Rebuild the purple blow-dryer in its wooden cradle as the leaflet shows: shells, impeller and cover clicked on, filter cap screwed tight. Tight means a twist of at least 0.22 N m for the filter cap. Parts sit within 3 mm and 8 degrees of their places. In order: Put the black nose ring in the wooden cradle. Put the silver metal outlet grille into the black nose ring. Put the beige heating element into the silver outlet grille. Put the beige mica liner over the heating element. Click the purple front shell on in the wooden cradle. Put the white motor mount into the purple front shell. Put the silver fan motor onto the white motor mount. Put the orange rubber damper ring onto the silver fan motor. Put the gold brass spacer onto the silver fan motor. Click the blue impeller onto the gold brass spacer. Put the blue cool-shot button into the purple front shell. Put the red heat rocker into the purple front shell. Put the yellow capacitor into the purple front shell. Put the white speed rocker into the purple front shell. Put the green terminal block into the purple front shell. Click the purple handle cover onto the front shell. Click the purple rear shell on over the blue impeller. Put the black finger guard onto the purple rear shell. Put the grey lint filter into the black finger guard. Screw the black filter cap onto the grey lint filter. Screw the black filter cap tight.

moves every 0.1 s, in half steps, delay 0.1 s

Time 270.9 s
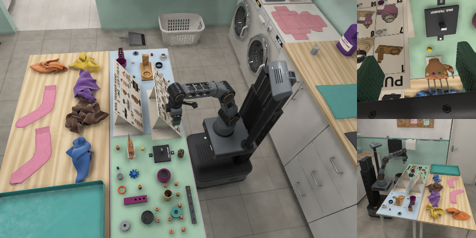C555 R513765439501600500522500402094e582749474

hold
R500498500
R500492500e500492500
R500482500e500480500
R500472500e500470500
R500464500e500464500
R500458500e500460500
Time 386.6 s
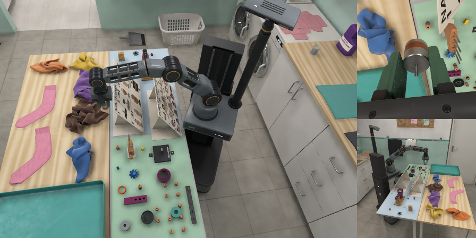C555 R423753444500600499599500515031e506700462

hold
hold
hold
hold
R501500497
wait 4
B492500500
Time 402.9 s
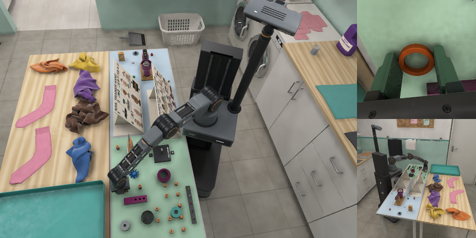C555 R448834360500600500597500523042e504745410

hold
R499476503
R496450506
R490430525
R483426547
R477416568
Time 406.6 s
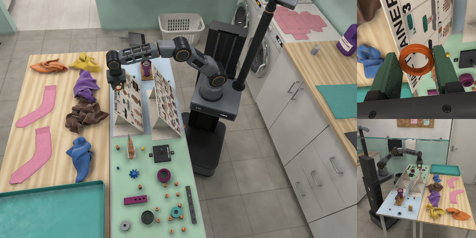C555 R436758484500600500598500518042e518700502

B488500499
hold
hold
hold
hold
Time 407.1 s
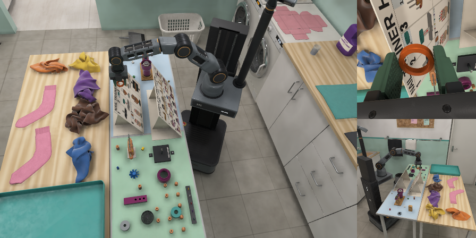C555 R436758487500600500598500518042e519700505

hold
R507506523
R517514554
R527522587
R533528609
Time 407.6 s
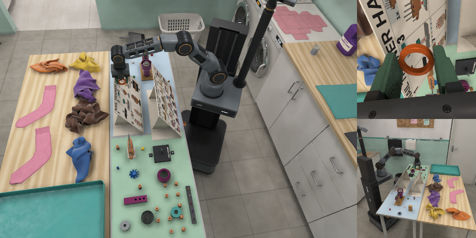C555 R439761497500600500598500518042e522696510

R539532619
R540532626
R541532628
R540532626
R539534624
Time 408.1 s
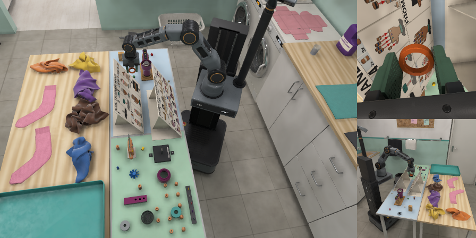C555 R450770530500600499598500518042e529690523

R538534627
R538538627502500499500
R538544622
R537548616
R532550607
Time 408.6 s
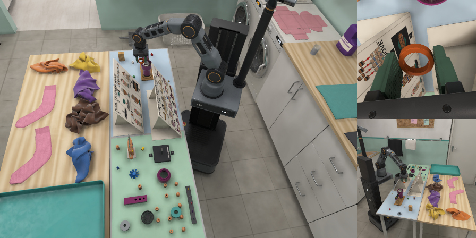C555 R460781563500600499598500518042e530691536

R525554584
R518558556
R507554528
R503546510
R500528500
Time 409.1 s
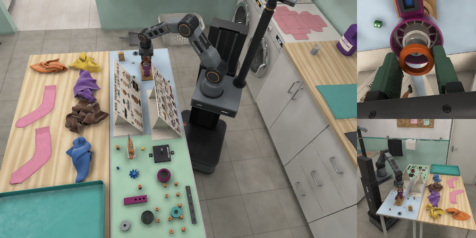C555 R464794577500600500598500518042e527696543

hold
hold
hold
R498502501
R498506501
R500508500
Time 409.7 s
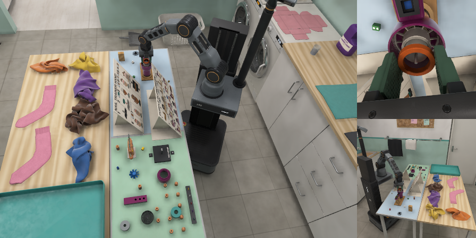C555 R464797577500600500598500518044e525698544

R500510500
R500510500
R500512500
R500512500
R500512500
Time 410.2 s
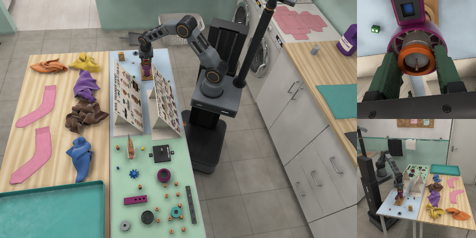C555 R464800577500600500598500518045e524699545

R500510500
R500506500
R500504500
hold
hold
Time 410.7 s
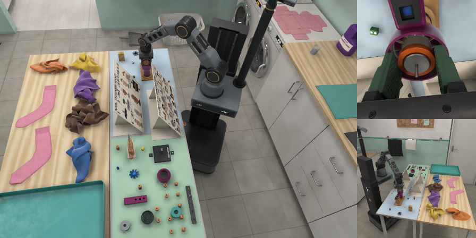C555 R464801577500600500598500518045e524700545

R499502498500500500510
R499502498500500500507
hold
hold
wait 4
R502476499
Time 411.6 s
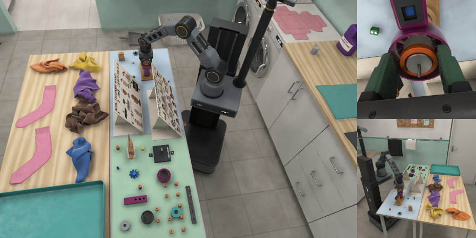C555 R464801577500600500598500518052e524700545

R504452500
R511440499
R522448495
R541468488
R563490483500502500475
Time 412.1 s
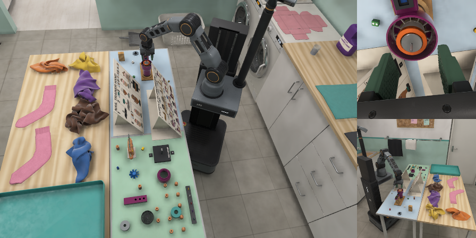C555 R469789575500600500598500518052e531692542

R586514479500504500500
R595534476
R585558477499502498500
R568578483
R560598485
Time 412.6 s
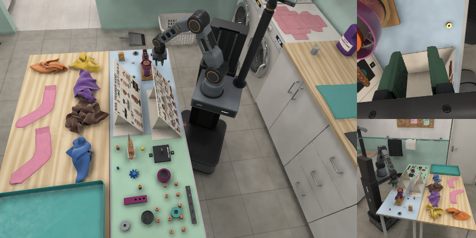C555 R490801570500600500599500515027e538687540

R558606486500502500500
R557606484
R550596488
R537572490
R526546493
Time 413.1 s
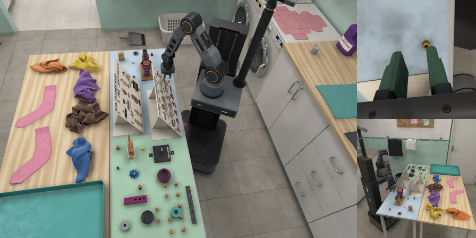C555 R504826566500600500599500514027e530697549

R512522496
R504508498
hold
hold
R502508499
R502518499
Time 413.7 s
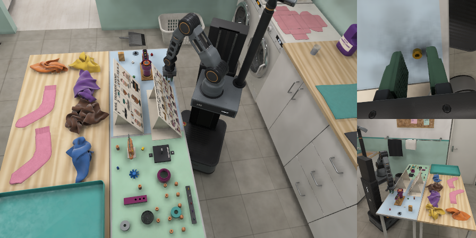C555 R506829566500600500599500514027e528699550

R502522499
R500518500
R500510500
hold
hold
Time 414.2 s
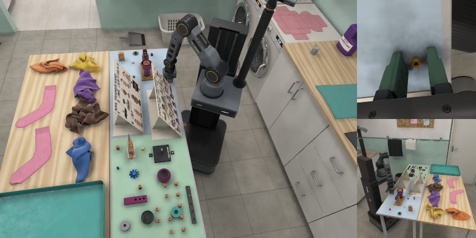C555 R506834566500600500599500514027e526702552

R500500500500502500480
hold
hold
hold
hold
hold
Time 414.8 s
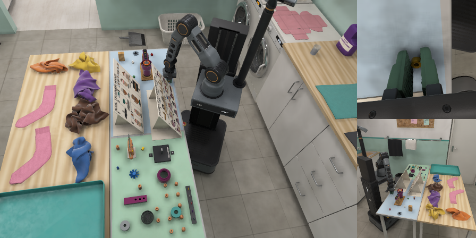C555 R506834566500600500599500514012e526702552

hold
R500500500500500500495
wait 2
R497472499
R492442502
R476420506500498500500
R455408512
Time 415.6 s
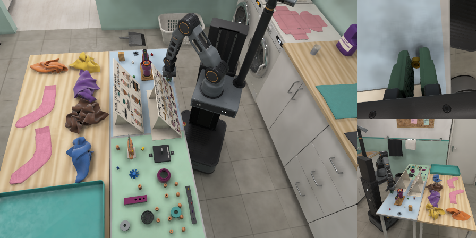C555 R505826566500600500599500514012e531695548

R437398517
R426390518500498500500
R416394521
R409404524
R403422525500498500500
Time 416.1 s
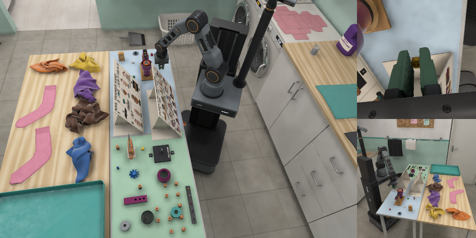C555 R486798571500600500599500515012e537688540

R403442525
R416470521500498500500
R437492517
R464518509
R484532504
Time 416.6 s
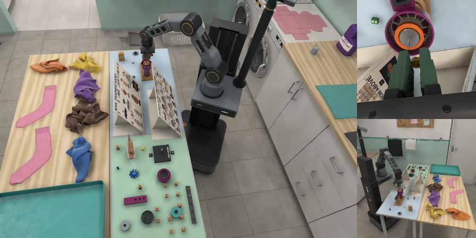C555 R465788576500600500599500517012e528695542

R496526502
hold
hold
hold
hold
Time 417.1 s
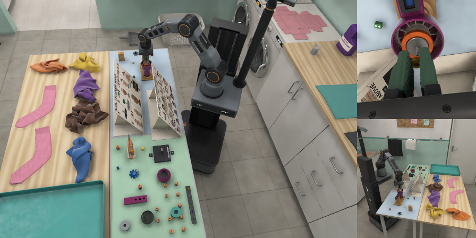C555 R464793577500600500599500517012e527696543

R500504500
R502508499
R502510499
R502510499
R500510500
R500512500
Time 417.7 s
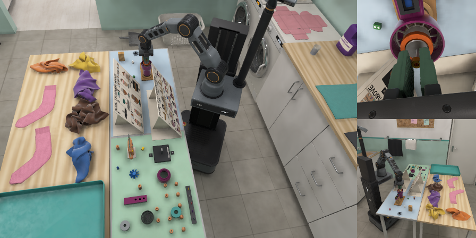C555 R464795576500600500599500517012e526697544

R500512500
R500512500
R500512500
R500512500
R500510500
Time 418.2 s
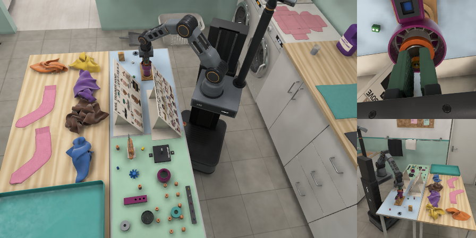C555 R464798577500600500599500517012e525698544

R500508500
hold
hold
R500502500500500500510
R500502500500500500507
hold
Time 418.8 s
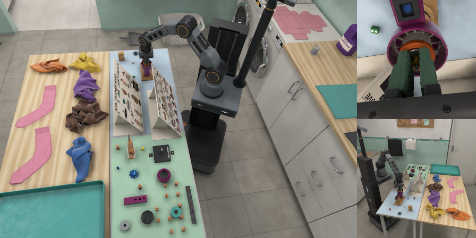C555 R464799577500600500599500517012e525699544

R500500500
hold
hold
hold
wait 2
R500476500
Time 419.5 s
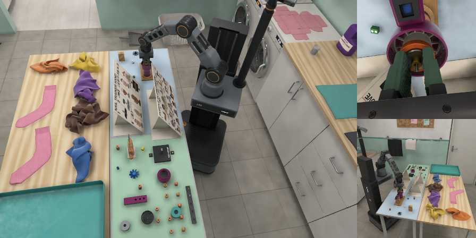C555 R464799577500600500599500517019e525699544

R501452497
R503434485
R503430467500500500540
R503424445499502498540
R504420428499502498540
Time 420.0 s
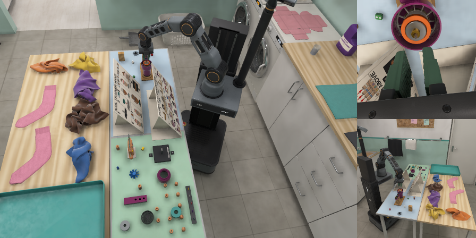C555 R465783570500600500599500516019e532691538

R505416417500502500540
R506416411498502501540
R507424409497504499540
R505438414499504498535
R503460431
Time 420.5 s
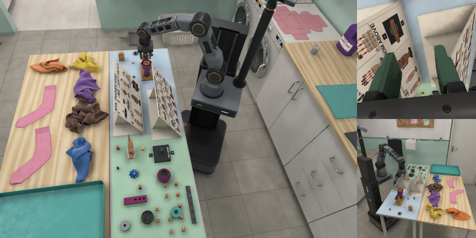C555 R466762547500600500599500514054e543682527

R502478452
R501492475
R501498493
hold
hold
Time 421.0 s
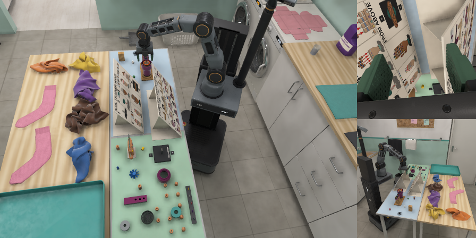C555 R467759541500600500599500513071e545681524

hold
hold
B504500497
B516500490
B532499482
B544499475
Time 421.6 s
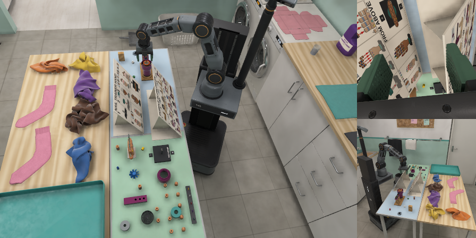C555 R465759538500600500599500511071e543681519

B545499476
B538499479
B524500487
hold
hold
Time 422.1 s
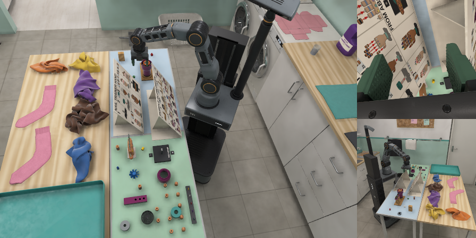C555 R460760529500600500600500505071e537681506

hold
hold
hold
hold
R500504473
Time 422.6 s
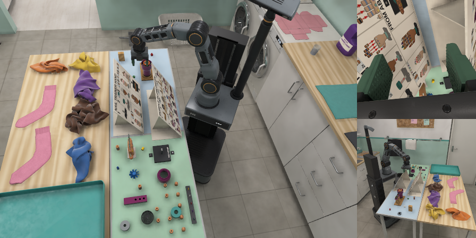C555 R460759529500600500600500505071e537681506

R499508442500502500500
R500514408500504500500
R500518386
R501520371500504500500
R501520367498504501500
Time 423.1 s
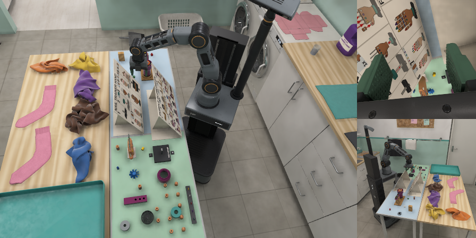C555 R461763508500600500600500503071e538680501

R500520365498504501500
R500522365498506501500
R500522363
R500520363498504501500
R500520365498504501500
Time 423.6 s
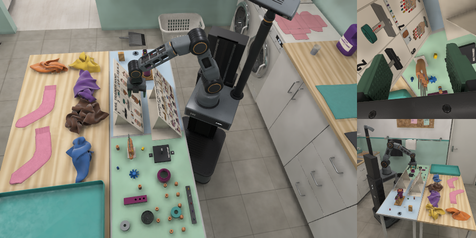C555 R461769469500600501600500498071e535682488

R500522363497506499500
R500522363
R500522363500504500500
R500520365498504501500
R502520364498504501500
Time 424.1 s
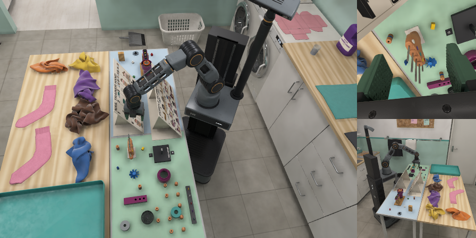C555 R461775433500600501600500494071e528689473

R500522365498504501500
R500526365498506501500
R500538377
R498554395497504499500
R498580422
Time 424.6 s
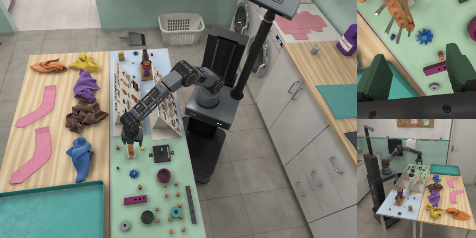C555 R462784400500600500599500489071e521706454

R499600449
R499618462
R498626465500502500500
R496626466
R496614471
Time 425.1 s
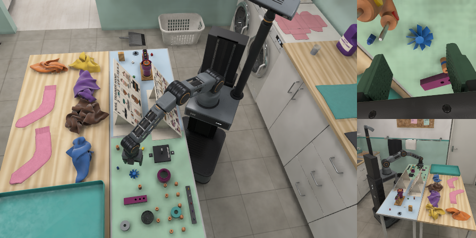C555 R462814389501600501599499488071e515728443

R498590479
R499560485
R498530492
R499510498
hold
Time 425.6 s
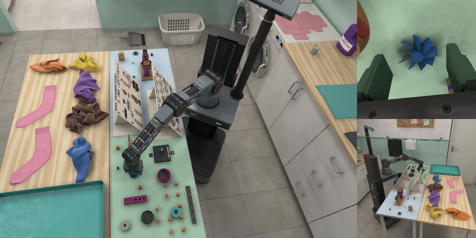C555 R462828385500600500599500488071e514740440

hold
R499512494
R498526487
R500532491
R498528496
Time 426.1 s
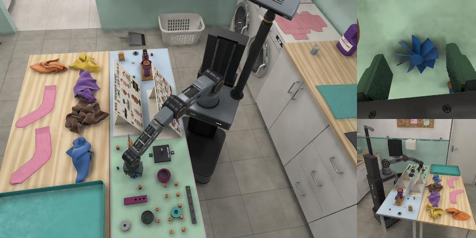C555 R462831383500600500599500488071e514744440

R498516501
hold
R500500500
R500500500498500501477
hold
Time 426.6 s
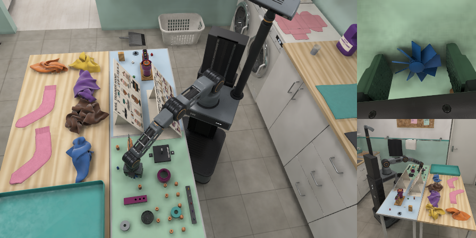C555 R462834383500600500599500488071e514747439

hold
hold
hold
hold
hold
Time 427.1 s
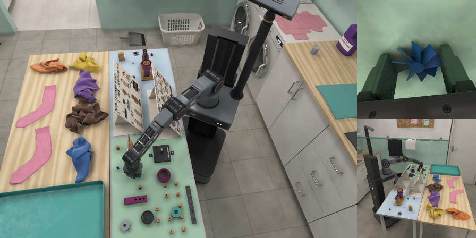C555 R462834383500600500599500488057e514747439

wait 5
R501500497
hold
hold
hold
R501474502
R500442504
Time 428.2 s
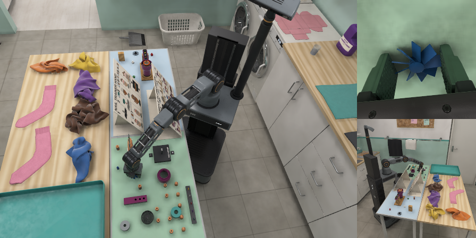C555 R462834383500600500599500488057e514746439

R497408515
R495390530
R495376539
R498372544
R497370547
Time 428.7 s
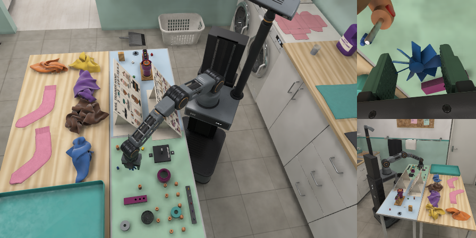C555 R461807389500600499599500488057e516720446

R493374548
R493390560
R489412575
R488438596
R485460611
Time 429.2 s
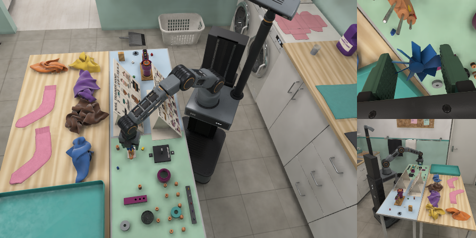C555 R459778406500600499599500488057e521701460

R482470624
R482470631
R483468633503498501500
R483470633
R482474635
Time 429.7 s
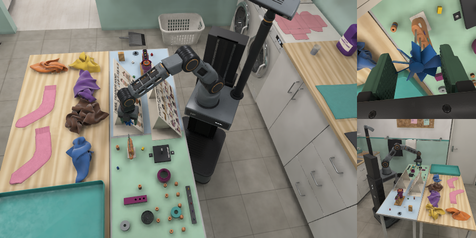C555 R454770439499600499599500489057e526689477

R482480635
R482488635
R482496635
R481500638
R483502637
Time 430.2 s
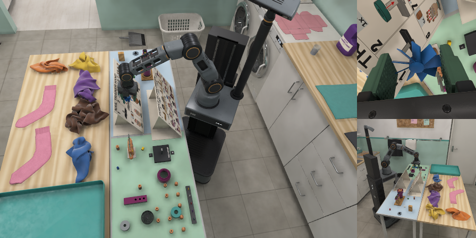C555 R449766475500600499599500489057e527685491

R483502637502498499500
R481500638
R481502638
R482500635
R482502628
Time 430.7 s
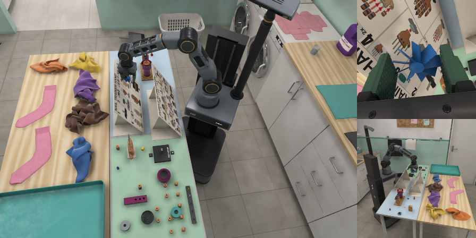C555 R445766511500600499599500490057e523688503

R483500616
R487502590
R493500560
R495500530
hold
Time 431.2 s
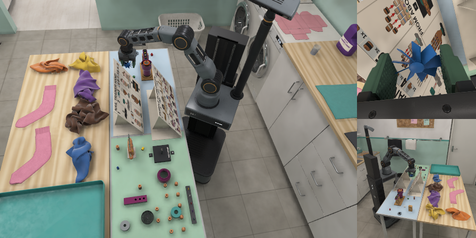C555 R441766535500600499599500490057e519692511

hold
hold
R500500500
B499500501
B491500506
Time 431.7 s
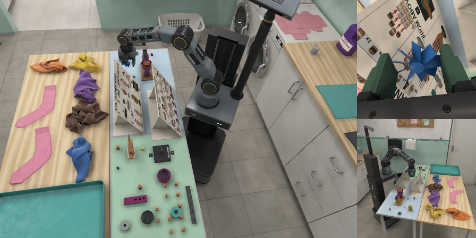C555 R441766535500600499599500490057e519692512

B475500514
B461499525
B454498532
R501500497 B457498530
B467499521
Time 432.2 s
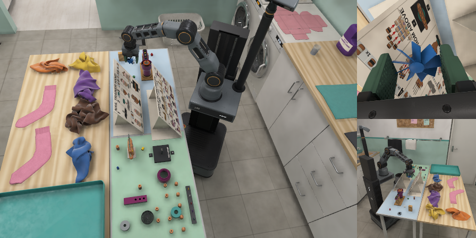C555 R446766544500600499600500497057e526692525

R499500498 B484499511
R499500498
hold
hold
hold
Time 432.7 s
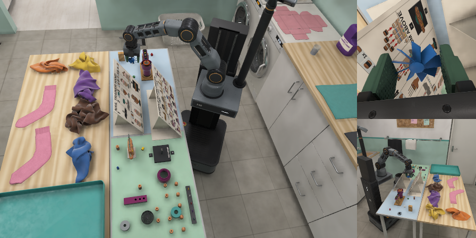C555 R447766544500600499600500499057e527692528

hold
hold
hold
hold
hold
R510512520 B500500500
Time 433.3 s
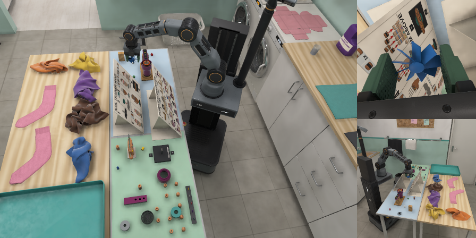C555 R447766545500600499600500499057e527692528

R525526544
R538542570
R547552588502498499500
R552560597
R552560597
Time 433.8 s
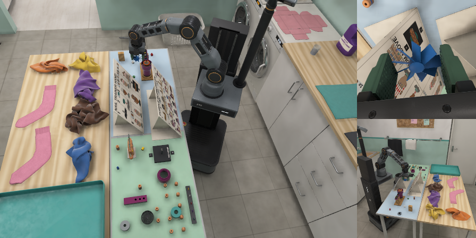C555 R454775558500600499600500499057e529692534

R542556577
R531552556
R516548532
R507544514
R501526502
